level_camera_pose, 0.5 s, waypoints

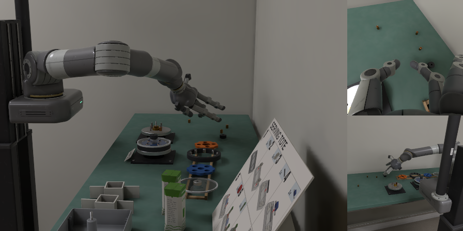R 88 417 1905, 39 71 59, 86 -5 -50, 24, tips 0 -25 176, 30 122 159, 0 23 178, -30 125 157. Base. Camera 519, 0 22 98, 100 0 0
R522604726539571559586495450024t500500500i500500500m500500500r500500500 B500500500

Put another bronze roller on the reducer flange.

R543612736565571528545494411024t500499500i500503497
